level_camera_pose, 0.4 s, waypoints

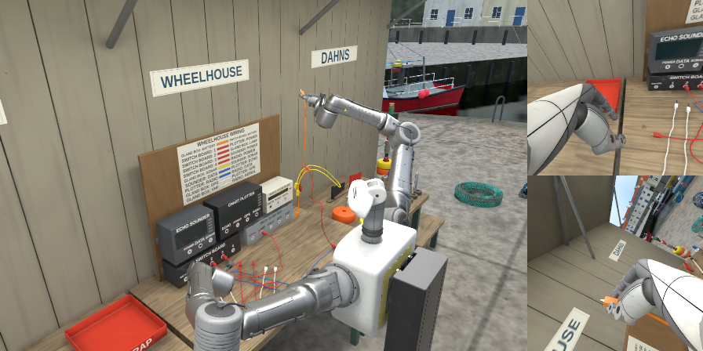R 178 319 1736, -73 -21 65, 66 0 75, 1, tips 17 39 133, 17 63 135, 7 49 67, -11 47 60. L -229 916 1056, 12 90 41, 96 0 -28, 18, tips 15 -27 134, 16 -76 136, 7 -47 80, -11 -43 71. Base. Camera 1168, -1 38 92, 100 3 0
R545580684427479565566500575001t500500500i500500500m500500500r500500500 L443729514512590541596500472018t500500500i500500500m500500500r500500500 B500500500

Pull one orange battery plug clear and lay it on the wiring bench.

R545580684427479565566500575000t505535482i508463478
